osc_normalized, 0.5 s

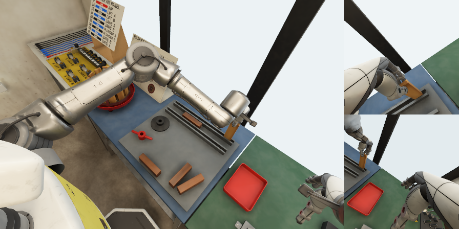R 558 -361 304, 0 0 -100, 100 0 0, 104, tips 9 -10 133, 25 112 135, 7 113 135, -11 113 131. L 765 -66 168, 0 0 -100, -100 -4 0, 7, tips 17 -38 134, 25 -62 135, 6 -61 135, -11 -43 65. Base. Camera 211 -175 782, 47 44 -77, 71 -70 3

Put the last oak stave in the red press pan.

[0.001, 0.004, 0.001, 0.000, 0.000, 0.000, -1.00, 0.000, 0.000, 0.000, 0.000, 0.000, 0.000, 0.000, 0.000, 0.000, 0.000, 0.000, 0.000, -0.152, 0.571, 0.316, -0.010, -0.002, -0.110, 1.00, 0.000, 0.000, 0.000, 0.000, 0.000, 0.000, 0.000, 0.000, 0.000, 0.000, -0.013, -0.031, 0.000, 0.000, 0.000]
